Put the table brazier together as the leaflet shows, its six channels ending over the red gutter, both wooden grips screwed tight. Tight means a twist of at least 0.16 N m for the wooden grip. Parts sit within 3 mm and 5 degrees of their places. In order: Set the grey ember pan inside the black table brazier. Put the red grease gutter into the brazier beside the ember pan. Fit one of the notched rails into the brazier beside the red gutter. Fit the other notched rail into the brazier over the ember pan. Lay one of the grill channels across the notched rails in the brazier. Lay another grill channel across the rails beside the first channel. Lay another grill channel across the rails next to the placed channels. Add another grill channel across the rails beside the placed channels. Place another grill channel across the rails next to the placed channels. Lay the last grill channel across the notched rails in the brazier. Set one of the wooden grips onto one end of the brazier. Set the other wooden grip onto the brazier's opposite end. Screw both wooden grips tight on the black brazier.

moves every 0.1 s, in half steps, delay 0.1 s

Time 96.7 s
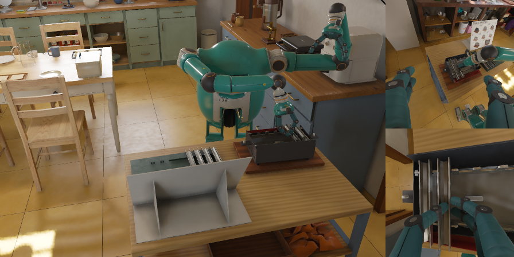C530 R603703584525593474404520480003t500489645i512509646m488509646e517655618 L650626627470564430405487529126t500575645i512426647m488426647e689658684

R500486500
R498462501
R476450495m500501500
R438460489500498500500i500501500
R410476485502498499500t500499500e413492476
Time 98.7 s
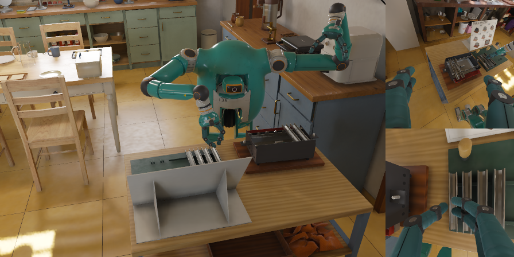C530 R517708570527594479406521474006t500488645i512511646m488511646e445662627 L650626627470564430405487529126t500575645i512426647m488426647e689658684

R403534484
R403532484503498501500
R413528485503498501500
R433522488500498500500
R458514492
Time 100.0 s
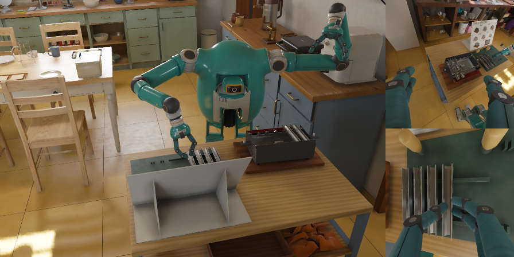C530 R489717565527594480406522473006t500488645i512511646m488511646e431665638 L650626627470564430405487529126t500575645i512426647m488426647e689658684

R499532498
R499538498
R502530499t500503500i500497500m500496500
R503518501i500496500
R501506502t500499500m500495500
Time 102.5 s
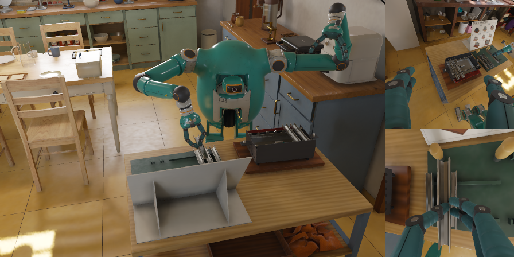C530 R505704568527594479406521473000t500491644i512506646m488506646e437659632 L650626627470564430405487529126t500575645i512426647m488426647e689658684

R603458519500504500500
R603458519
R601462520499502498500
R603458519497502499500
R603458519
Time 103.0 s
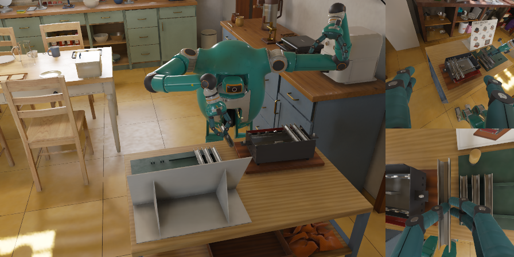C530 R531694573526594478405521476000t500491644i512506646m488506646e450655623 L650626627470564430405487529126t500575645i512426647m488426647e689658684

R603464519499502498500
R603472519497504499500e582474474
R606484520e588476477
R609496521498502501500e593486481
R608514519499502498500e594498487
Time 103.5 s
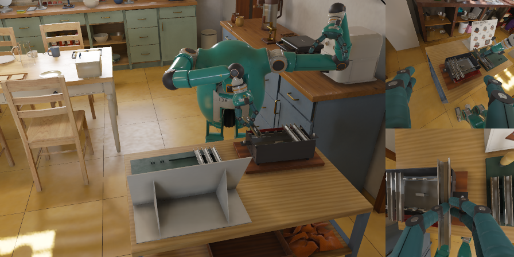C530 R559687578525594476405520477000t500491644i512506646m488506646e473649615 L650626627470564430405487529126t500575645i512426647m488426647e689658684

R606522520499504498500
R603528519
R599532519497502499500
R581528516
R560520512
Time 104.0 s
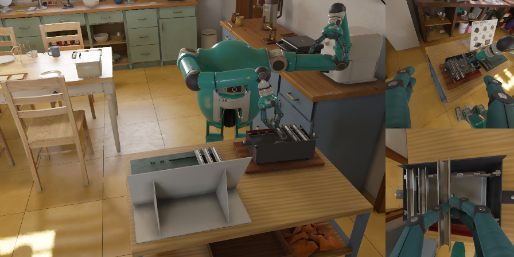C530 R587694583525594475404520480000t500491644i512506646m488506646e499650614 L650626627470564430405487529126t500575645i512426647m488426647e689658684

R531510505
R508502502
hold
hold
R500498500500502500500
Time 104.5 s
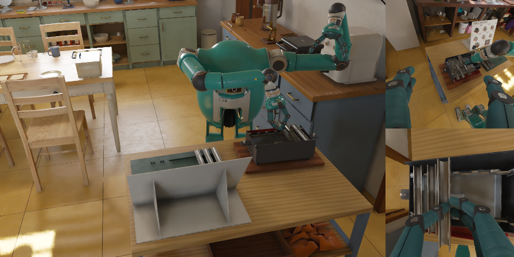C530 R593696584525593474404520480000t500491644i512506646m488506646e506651615 L649626627470564430405487529126t500575645i512426647m488426647e689658684

hold
hold
hold
R500512496
R500524493
R502526496500502500500
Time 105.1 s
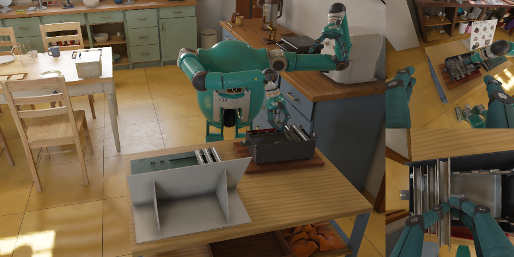C530 R593698583525593474404520480000t500491644i512506646m488506646e507653615 L650626627470564430405487529126t500575645i512426647m488426647e689658684

R502520499e502504499
R500518500
R499516498
R500510500
hold
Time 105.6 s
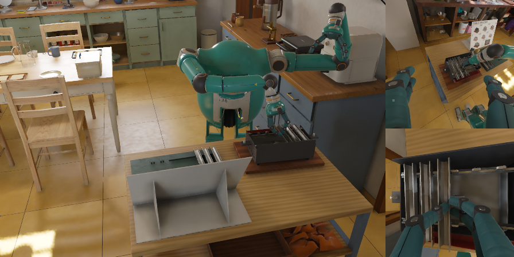C530 R594703583524593474404520481000t500491644i512506646m488506646e507654615 L650626627470564430405487529126t500575645i512426647m488426647e689658684

Ri500487494m500484492
hold
R500500500t500514493i500490495m500488494
Rt500505498i500496499m500496498
R497500499t500499500i500501500m500501500
Rt500498500i500502500m500502500
Rm500501500
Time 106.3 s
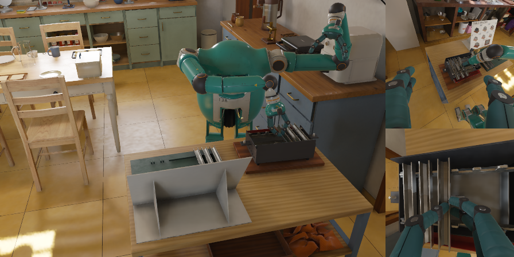C530 R594703583524593474404520481000t500490645i512507646m488507647e506654615 L650626627470564430405487529126t500575645i512426647m488426647e689658684

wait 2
R500500500
hold
Rt500501499
Rt500502499
R500496500
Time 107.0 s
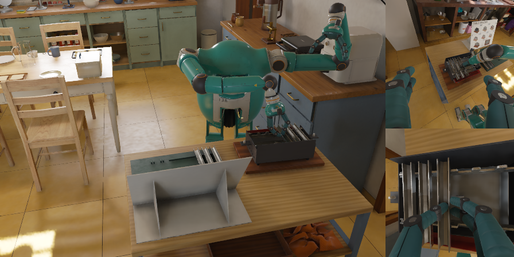C530 R593703583524593474404520481003t500489644i512508646m488508647e506655615 L650626627470564430405487529126t500575645i512426647m488426647e689658684

R497472499
R490450499
R455454494500498500500t500501500i500501500m500502500
R419470487t500499501i500502500
R397484481503498501500m500502500e403496491
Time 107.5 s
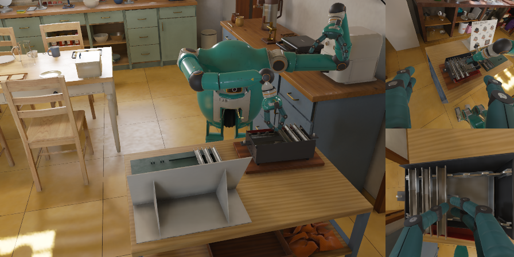C530 R587695582525593473404520480002t500490644i512509646m488509647e502651614 L650626627470564430405487529126t500575645i512426647m488426647e689658684

R395494482503496501500t500498501i500502501e402498498
R395504482503496501500e401508504
R396512484503496501500e404516509
R396520484e408520516
R398524483502496499500e411518521
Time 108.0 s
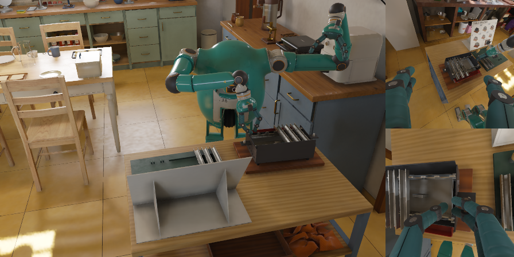C530 R555696577525594476405520478006t500488645i512511647m488511647e470654615 L650626627470564430405487529126t500575645i512426647m488426647e689658684

R399532482
R400540483503498501500
R400538483503496501500
R400540483
R402540482500498500500
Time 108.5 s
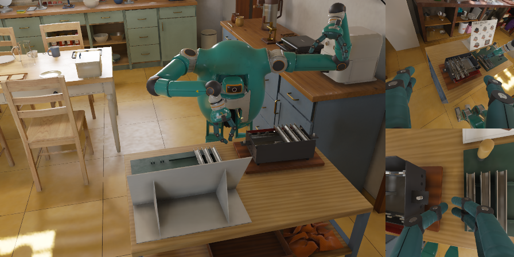C530 R528706572527594478405521475006t500488645i512511647m488511647e449660624 L650626627470564430405487529126t500575645i512426647m488426647e689658684

R400542483501496502500e441512541
R403540484503496501500e447508540
R406538485e453508539
R421534487502498499500
R443520489500498500500
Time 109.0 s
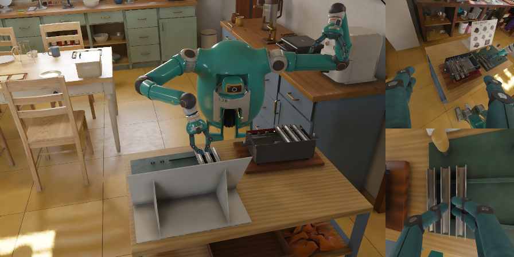C530 R504716568527594480406522473006t500488645i512511647m488511647e437663632 L650626627470564430405487529126t500575645i512426647m488426647e689658684

R469512495
hold
hold
hold
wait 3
R502516499
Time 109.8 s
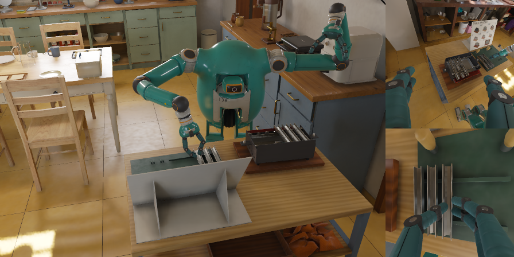C530 R499718567527594480406521472006t500488645i512511647m488511647e434664635 L650626627470564430405487529126t500575645i512426647m488426647e689658685

R502532499
R500538500
R499528498t500503500i500495500m500496500
R500516500t500504500m500495500
R501506502t500499500i500494500m500495500
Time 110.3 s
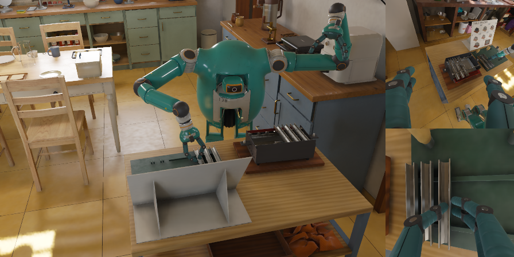C530 R499724567527594480406521472005t500488645i512510647m488510647e434667636 L650626627470564430405487529126t500575645i512426647m488426647e689658685

Rt500503499i500497499m500498499
Rt500511495i500492496m500492496
Rt500520490i500487493m500487493
Rt500521489i500486492m500486493
R500500500i500485492m500485492
R500494500m500485493
R500484500i500485493
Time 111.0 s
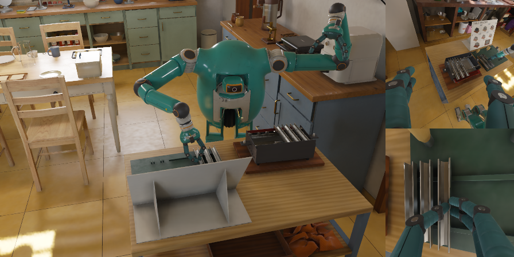C530 R499725567527594480406521472000t500491645i512506646m488506646e434667636 L650626627470564430405487529126t500575645i512426647m488426647e689658685

R500460500
R500440500t500517491i500487494m500487494
R500436500t500514493i500489495m500489495
R502446499t500516492i500488494m500487494
R502468499t500518490i500486493m500485493
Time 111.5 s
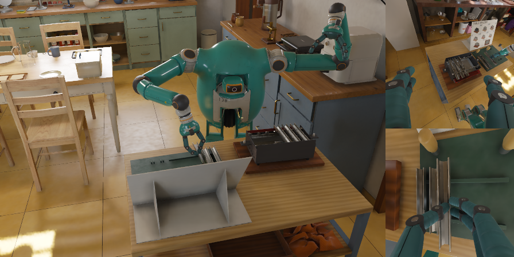C530 R499714567527594480406521472000t500491645i512506646m488507646e434662635 L650626627470564430405487529126t500575645i512426647m488426647e689658685

R500488500t500519490i500485493
hold
Rm500485492
R503498501
R523488503
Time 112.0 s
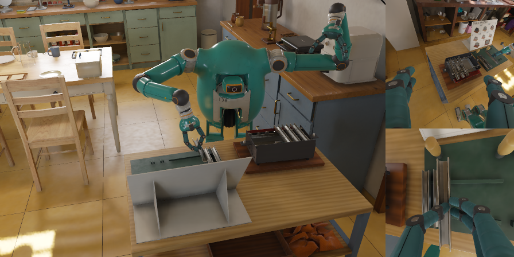C530 R499710567527594480406521472000t500491645i512506646m488507646e434661635 L650626627470564430405487529126t500575645i512426647m488426647e689658685

R548476507e520486482
R571466512500502500500e530480471
R586458517500504500500
R592456519500504500500
R595452517497504499500
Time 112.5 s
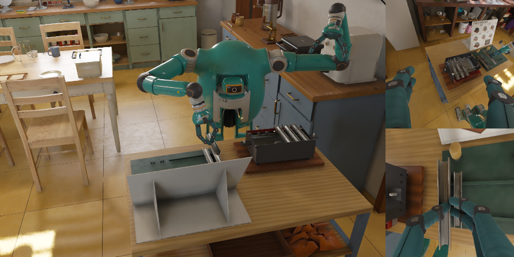C530 R516702570527594480406521474000t500491645i512506646m488507646e440657629 L650626627470564430405487529126t500575645i512426647m488426647e689658684

R593456518
R593456518500502500500
R595456517500504500500
R595460517498504501500e575468471
R596472519e578472476
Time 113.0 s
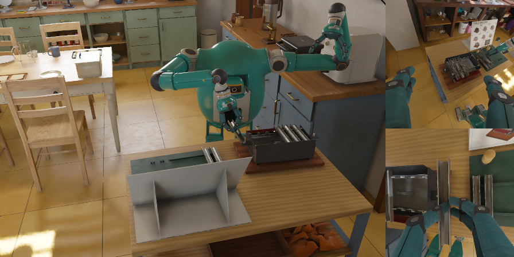C530 R544689575525594477405520477000t500491645i512506646m488507646e462650617 L650626627470564430405487529126t500575645i512426647m488426647e689658684

R601486520498504501500e585482479
R601504520e587494482
R601516518499504498500e585502488
R598528518e586508492
R591534517497502499500e581510497
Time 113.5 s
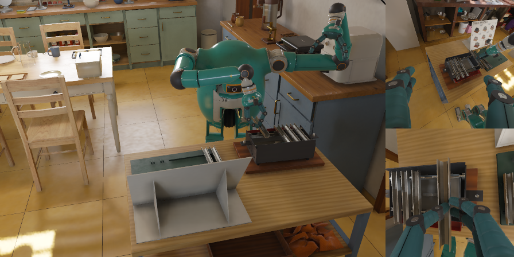C530 R569690580524594476404520480000t500491645i512506646m488507646e481648613 L650626627470564430405487529126t500575645i512426647m488426647e689658684

R572530514498502501500
R553520511
R526510506499502498500
R508502502
hold
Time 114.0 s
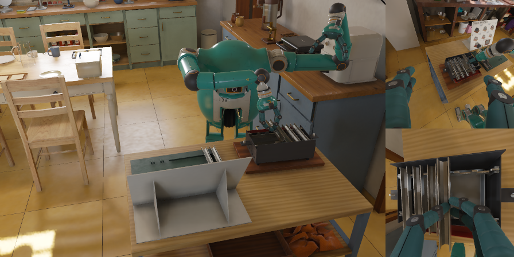C530 R584696583524594475404519482000t500491645i512506646m488507646e497650613 L650626627470564430405487529126t500575645i512426647m488426647e689658685

hold
hold
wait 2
R500512496
R499522491
R500526493
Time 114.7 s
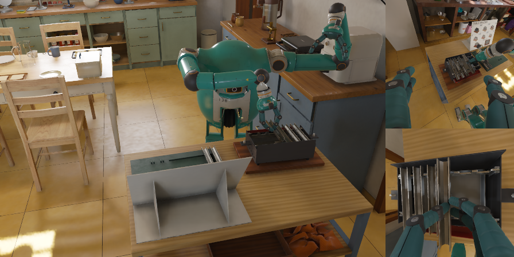C530 R584697582524594475404520482000t500491645i512506646m488507646e497650613 L650626627470564430405487529126t500575645i512426647m488426647e689658685

R501522497
R500520500
R498516501
R500510500
hold
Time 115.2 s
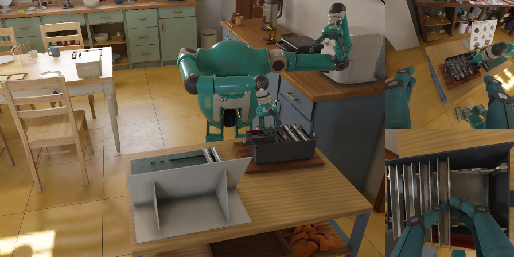C530 R584703581524594475404520482000t500491645i512506646m488506646e497654613 L650626627470564430405487529126t500575645i512426647m488426647e689658685

hold
Rt500515493i500489495m500488495
Rt500505498i500496499m500496499
R498500501t500499500i500501500m500501500
Rt500498500i500502500m500502500
hold
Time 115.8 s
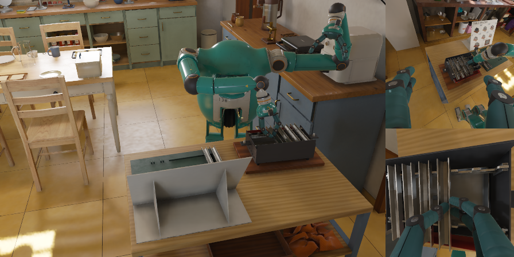C530 R583703581524594475404520482001t500489645i512508647m488508647e497654613 L650626627470564430405487529126t500575645i512426647m488426647e689658685

hold
hold
hold
R499476498
R492452498
R462452494500498500500i500502500m500501500
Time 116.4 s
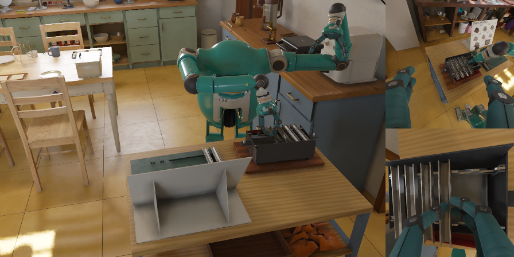C530 R583700581524594475404520482003t500489645i512509647m488509647e497654613 L650626627470564430405487529126t500575645i512426647m488426647e689658685

R430466490501496502500m500502500e434480497
R408482484501496502500e415490500
R400496483502496499500t500499500e409502506
R401510485502496499500
R403520484
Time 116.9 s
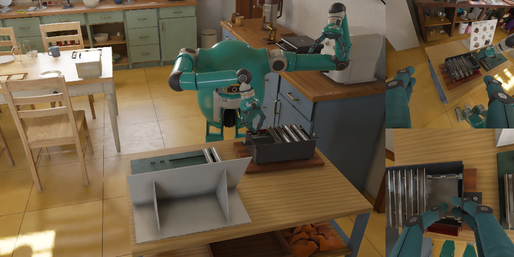C530 R562694578525594476404520479005t500488645i512510647m488511647e479650614 L649626627470564430405487529126t500575645i512426647m488426647e689658684

R406530485503496501500
R409536486
R409542486502496499500
R410544485500496500500
R412544484501496502500e436516532
